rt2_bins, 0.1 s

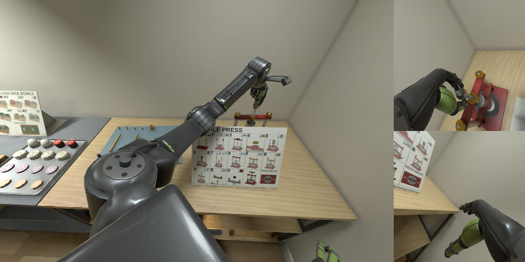R 367 -134 72, 58 0 -81, 81 -2 58, 96, tips 15 -12 123, 21 106 124, 4 106 125, -13 107 122, -28 104 102. L 679 332 292, 0 0 -100, -98 -22 0, 29, tips 16 -25 124, 24 -69 125, 6 -70 125, -9 -40 65, -21 -39 58. Base. Head 51 43. Camera 75 66 646, 46 57 -68, 78 -63 0

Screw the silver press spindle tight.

0 128 128 128 128 128 128 0 128 128 128 128 128 128 128 128 128 128 128 128 128 128 128 129 128 128 128 128 170 202 128 126 128 128 130 128 128 130 128 128 128 128 128 128 128 128 128 128 128 128
